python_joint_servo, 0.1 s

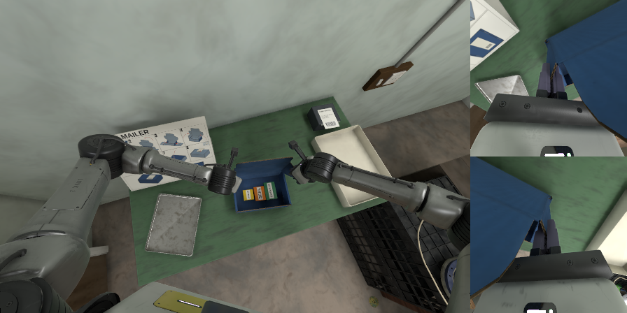R joints 71 42 -110 104 58 -49 19, 472 -169 185, 18 21 -96, 82 -56 4, 2. L joints 54 31 -97 116 34 -80 77, 381 73 185, 27 -4 -96, -25 -97 -3, 2. Torso joints 540. Base. Head 13 69. Camera 214 13 883, 35 8 -93, 23 -97 0
right.servo_j([1.232, 0.735, -1.912, 1.816, 1.009, -0.847, 0.331])
right.gripper.move(0.002)
left.servo_j([0.937, 0.539, -1.693, 2.026, 0.596, -1.402, 1.352])
left.gripper.move(0.002)
torso.move(0.540)
base.move(0.000, 0.000, 0.000)
head.move(0.230, 1.200)

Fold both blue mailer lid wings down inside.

right.servo_j([1.157, 0.745, -1.845, 1.878, 0.838, -0.931, 0.706])
right.gripper.move(0.000)
left.servo_j([0.871, 0.478, -1.637, 2.009, 0.533, -1.538, 1.614])
left.gripper.move(0.000)
torso.move(0.538)
